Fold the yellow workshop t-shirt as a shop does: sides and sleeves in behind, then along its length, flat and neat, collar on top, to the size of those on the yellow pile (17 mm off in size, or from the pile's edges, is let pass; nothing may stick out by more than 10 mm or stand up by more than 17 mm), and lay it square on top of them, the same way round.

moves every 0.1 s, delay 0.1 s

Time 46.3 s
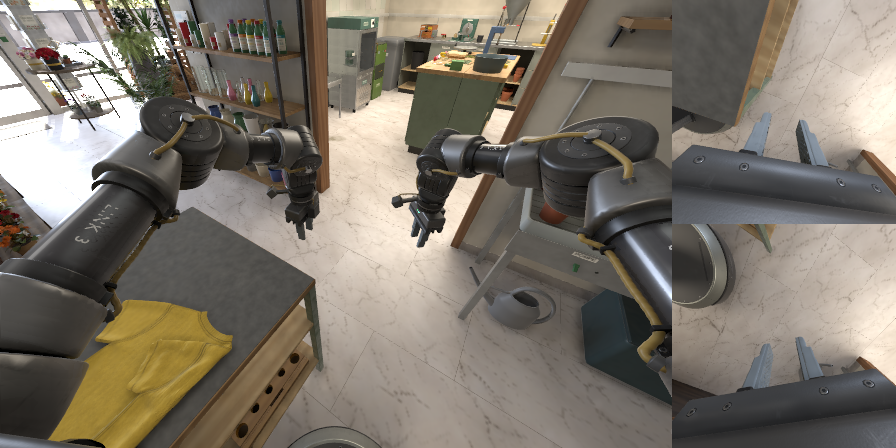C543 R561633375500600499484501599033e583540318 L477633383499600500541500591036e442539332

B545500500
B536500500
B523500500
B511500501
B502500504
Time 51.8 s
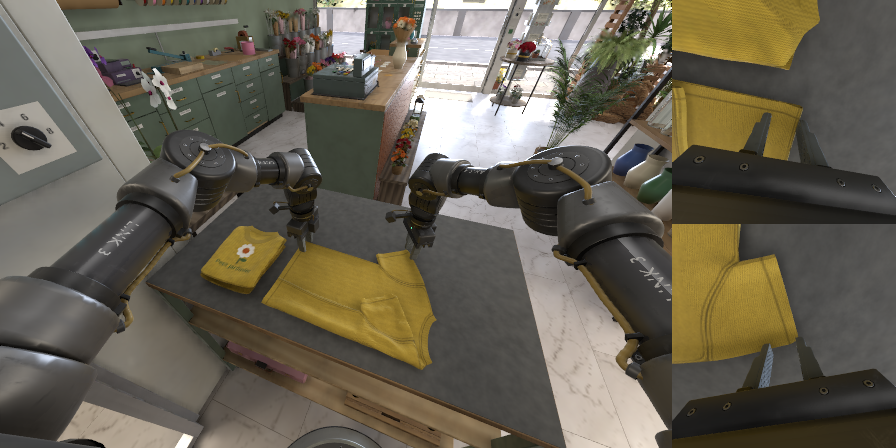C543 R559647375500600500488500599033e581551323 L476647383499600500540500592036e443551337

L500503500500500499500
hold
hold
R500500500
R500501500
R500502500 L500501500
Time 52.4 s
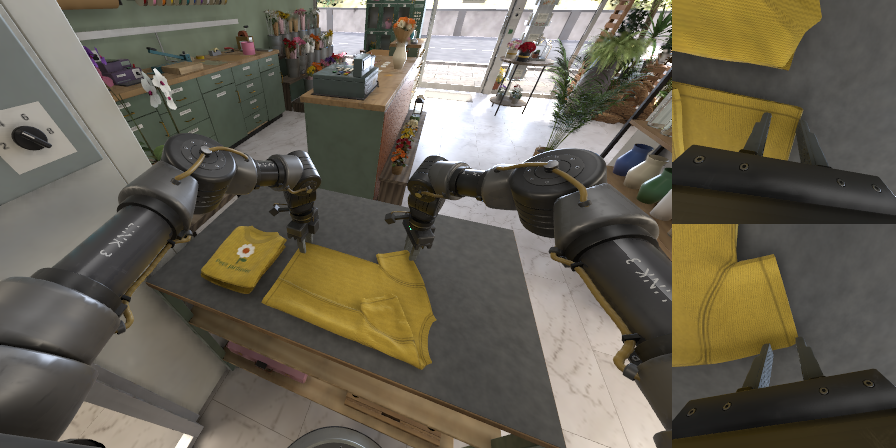C543 R558648375500600500488500599033e580552323 L476648383500600500540500592036e443552337

R500503500 L500502500
R500503500 L500503499
R500504500 L500503499
R500503500 L500503500
R500503499
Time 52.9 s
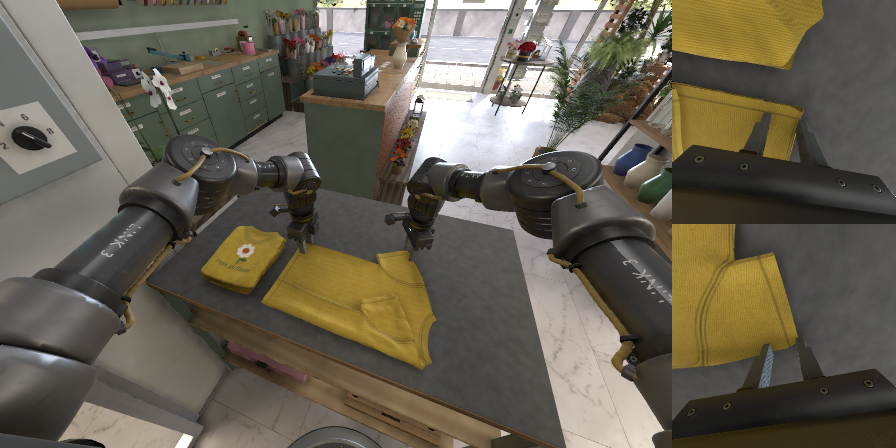C543 R558649375500600500488500599033e580553323 L476649383500600500540500592036e443553337

R500503500
R500504500 L499501500
L500502500
L500503500
L500503500
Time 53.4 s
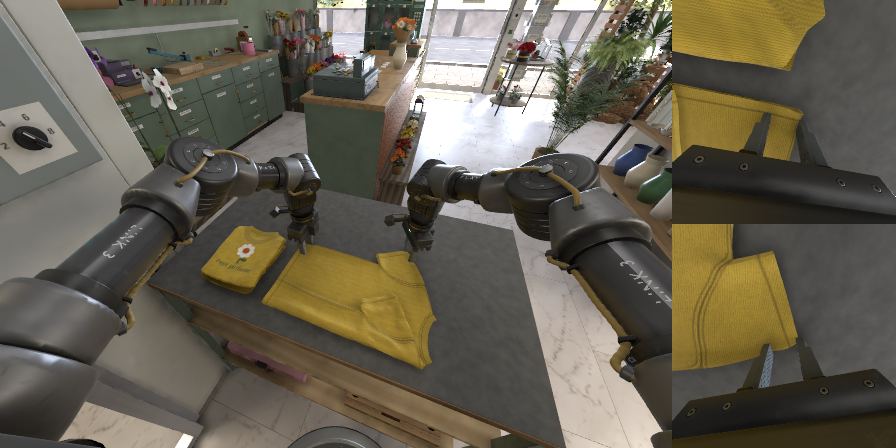C543 R559650375500600500488500599033e580554323 L476650384500600500540500592036e443553337

L500503500
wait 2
R500504500500500500496 L500503500500500500496
hold
R500503500
R500503500500500499496 L500504501500500500496
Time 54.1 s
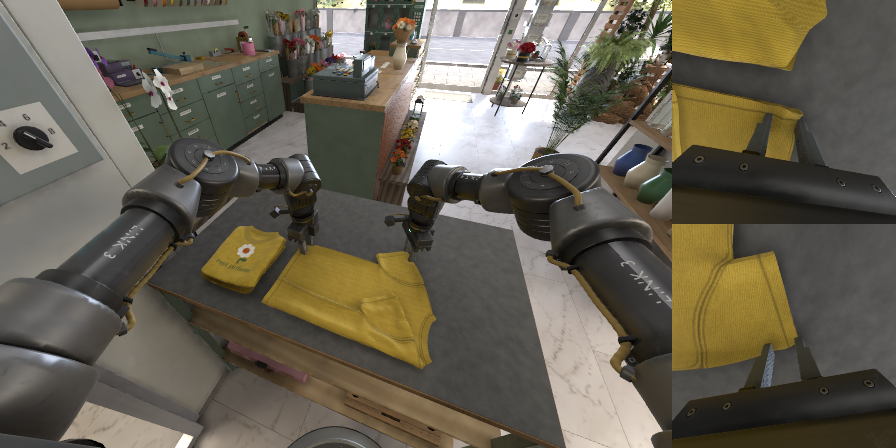C542 R559650376500600500488500599030e580554324 L476650383500600500540500592032e444554337

hold
R500503500500500500496 L500503501500500500496
hold
R500504501499500500496 L501503501500500500496
hold
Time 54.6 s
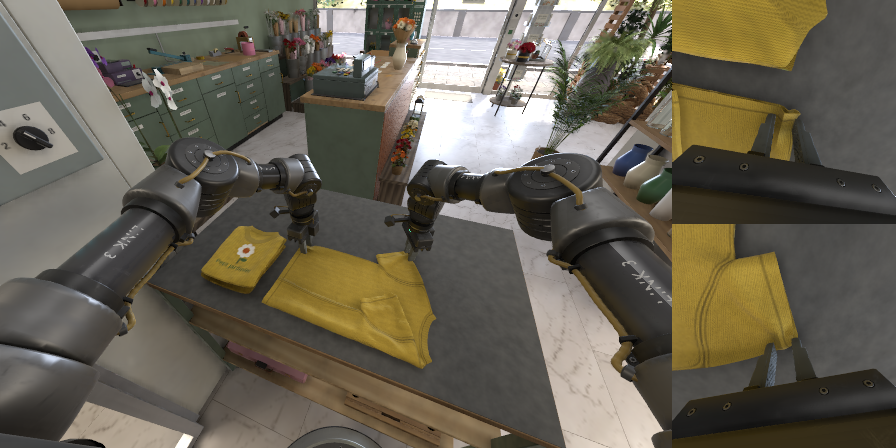C543 R558650375500600500488500599019e580553323 L475650383500600500540500592021e444554337

R500503500500500500496 L500504501500500500496
hold
R500503500500500500496 L500503501500500500496
R500504501
R500504501500500500497 L500503501500500500496
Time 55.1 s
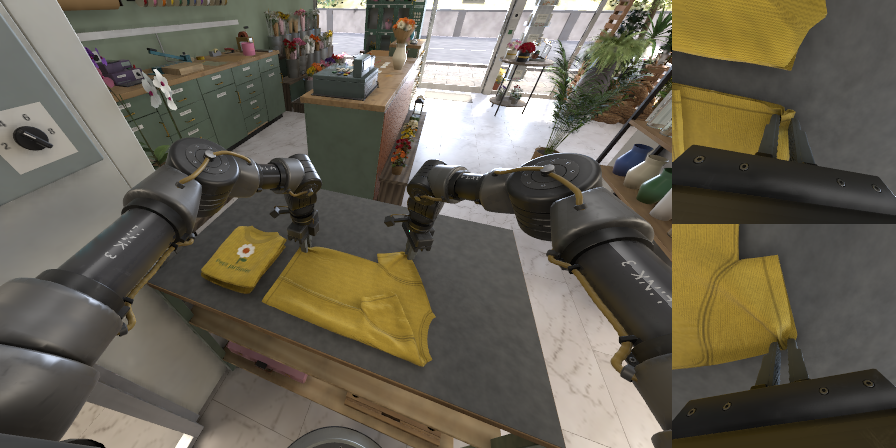C542 R558650375500600500488500599012e580553323 L475650384500600500540500592014e444554337

hold
R500503500500500500497 L501504501501500500497
hold
R500503501499500500497 L500503501500500500497
R500504501
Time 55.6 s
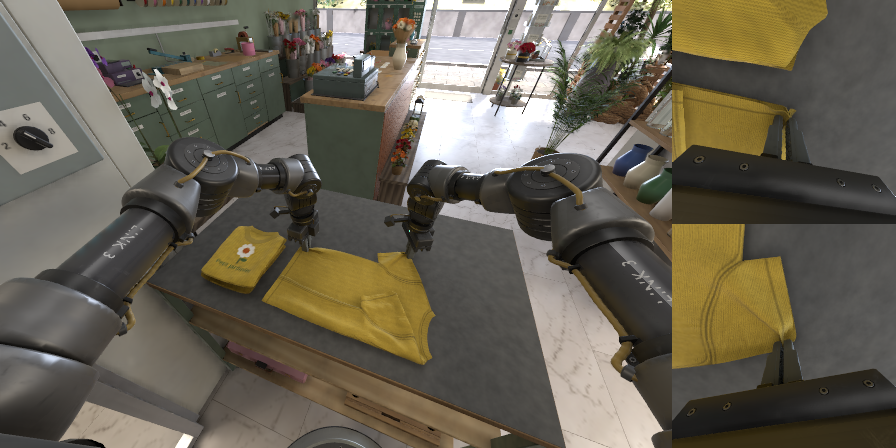C542 R558650375500600500488500599002e580553323 L476650383500600500540500592004e443554337

R500504501500500500500
R500503501500500499506
hold
R500504501500500500500 L500504502500500500506
hold
